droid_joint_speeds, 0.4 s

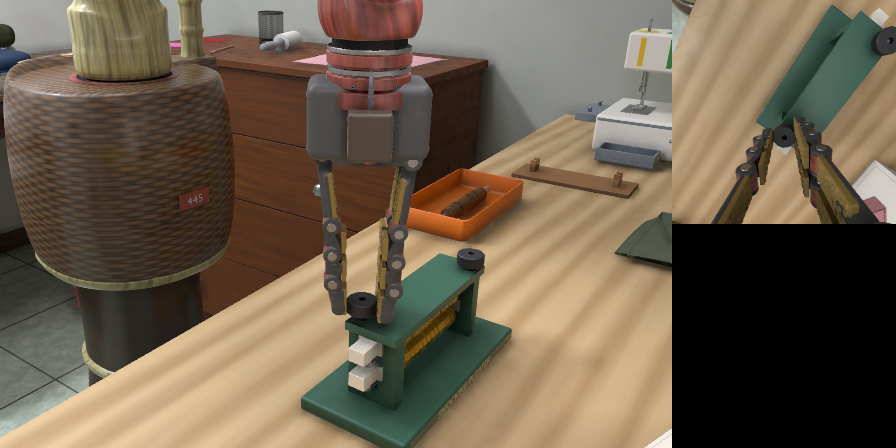R joints 18 46 20 58 0 56 31, 746 -230 118, -1 0 -100, 75 66 0, 25. Torso joints 250. Camera 1055 -620 383, -61 70 -38, 75 66 1

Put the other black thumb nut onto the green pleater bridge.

[0.00, -0.02, 0.01, 0.01, -0.01, -0.03, 2.09, 0.85, 0.000]
